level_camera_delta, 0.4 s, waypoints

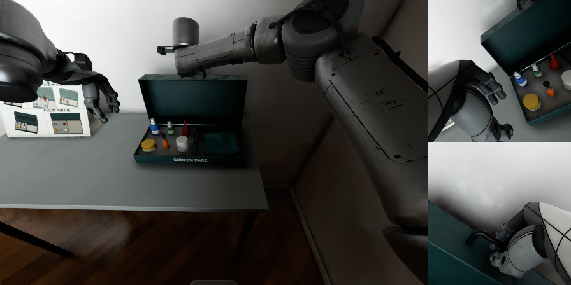R -92 235 707, 1 94 33, 2 -33 94, 2, tips 17 43 133, 26 62 136, 7 60 134, -11 43 70. L -305 241 393, 0 100 0, 9 0 -100, 42, tips 14 -21 134, 26 -80 135, 7 -79 135, -11 -44 71. Base. Head 0 42. Camera 523, 0 67 74, 100 0 0

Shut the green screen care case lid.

R498498406508500500505t499495501i499498499m500502501r500500501 L500500500500500500501t500500500i500499500r500500500 B500500500 E500499
